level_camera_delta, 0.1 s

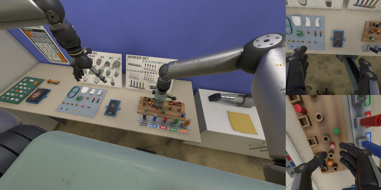R 119 609 360, 1 100 0, -34 0 -94, 31, tips 0 -25 145, 23 23 147, 0 24 147, -23 24 147. L -286 379 388, 0 100 0, 98 0 -21, 126, tips 0 76 145, 23 -74 147, 0 -74 147, -23 -74 147. Base. Camera 708, 0 81 58, 100 0 0

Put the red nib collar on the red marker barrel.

R496512505501491501501t500500500i500500500m500500500r500500500 L500500500 B500500500
